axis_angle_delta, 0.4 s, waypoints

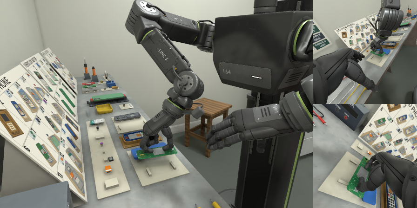R 462 10 37, 1 1 -100, 95 -30 0, 16, tips 14 17 91, 15 54 92, 5 37 56, -8 34 50, -18 34 45. L 388 201 135, -9 -42 -91, -76 62 -21, 81, tips 13 10 103, 18 -89 104, 3 -90 105, -11 -90 102, -24 -88 86. Base. Camera 704 434 353, -47 -81 -34, -86 51 -3

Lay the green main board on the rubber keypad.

right position: -2.0 -9.3 0.0; rotation: 0.28 -0.04 0.96 4.9; gripper: 0.2; thumb: 0.0 0.2 -0.2; index: 0.1 -0.5 -0.2; middle: 0.0 0.1 -0.1; ring: 0.0 0.0 0.0; little: 0.0 0.0 0.0
left position: 0.0 -0.1 0.0; rotation: 1.00 -0.01 0.01 0.1
base: 0.0 0.0 0.0
